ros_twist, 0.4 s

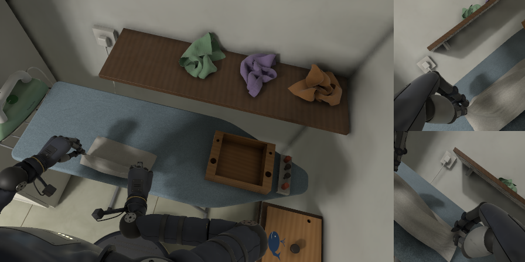R 378 -45 942, 46 15 -88, 86 17 48, 0, tips 15 46 121, 24 57 125, 6 56 124, -10 43 56, -22 42 51. L 404 171 963, 42 -19 -89, -85 25 -46, 0, tips 14 -40 125, 24 -49 125, 5 -49 125, -10 -43 56, -22 -42 51. Base. Camera 120 -253 1833, 47 5 -88, 22 -97 7

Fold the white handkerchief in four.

right_twist: {linear: {x: 0.046, y: -0.004, z: -0.007}, angular: {x: 0.05, y: -0.21, z: -0.09}}
right_gripper: {position: 0.000}
right_thumb: {thumb_x: 0.000, thumb_y: 0.000, thumb_z: 0.000}
right_index: {index_x: 0.000, index_y: 0.000, index_z: 0.000}
right_middle: {middle_x: 0.000, middle_y: 0.000, middle_z: 0.000}
right_ring: {ring_x: 0.000, ring_y: 0.000, ring_z: 0.000}
right_little: {little_x: 0.000, little_y: 0.000, little_z: 0.000}
left_twist: {linear: {x: 0.069, y: -0.003, z: -0.028}, angular: {x: -0.06, y: -0.18, z: 0.02}}
left_gripper: {position: 0.000}
left_thumb: {thumb_x: 0.000, thumb_y: 0.000, thumb_z: 0.000}
left_index: {index_x: 0.000, index_y: 0.000, index_z: 0.000}
left_middle: {middle_x: 0.000, middle_y: 0.000, middle_z: 0.000}
left_ring: {ring_x: 0.000, ring_y: 0.000, ring_z: 0.000}
left_little: {little_x: 0.000, little_y: 0.000, little_z: 0.000}
cmd_vel: {linear: {x: 0.000, y: 0.000}, angular: {z: 0.000}}
